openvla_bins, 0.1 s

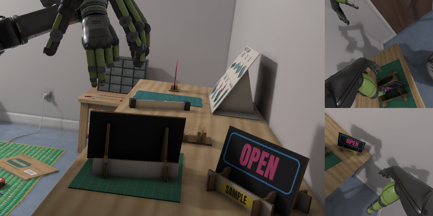R -91 -76 582, -11 97 23, 99 10 8, 96, tips 15 -12 123, 21 106 124, 4 106 125, -13 107 122, -28 104 102. L -151 -72 989, 5 93 37, -24 -35 90, 42, tips 15 -18 124, 24 -75 125, 7 -75 125, -10 -40 66, -22 -39 59. Base. Camera 392, 11 -97 -22

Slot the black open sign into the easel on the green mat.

done
